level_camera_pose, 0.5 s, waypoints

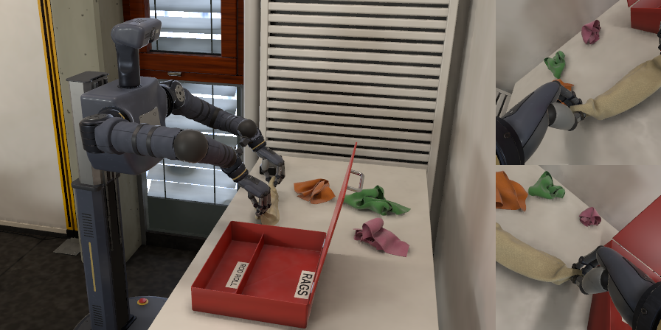R 43 872 1746, 4 100 6, 97 -2 -24, 0, tips 19 44 122, 28 55 127, 4 50 124, -13 48 122, -27 49 109. L 95 872 1966, -1 99 -10, -96 2 29, 0, tips 17 -41 123, 22 -57 126, 4 -53 125, -12 -49 122, -27 -50 109. Base. Camera 1747, 0 38 93, 100 0 0
R511718687504600506597498476000t500500500i500500500m500500500r500500500l500500500 L524718742499599490404502529000t500500500i500500500m500500500r500500500l500500500 B500500500

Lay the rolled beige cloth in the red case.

R511715686504600506597498476000t500524487i491480491m500496498 L524715742499599490404502529000t502475488i498519492m501508496r500499500
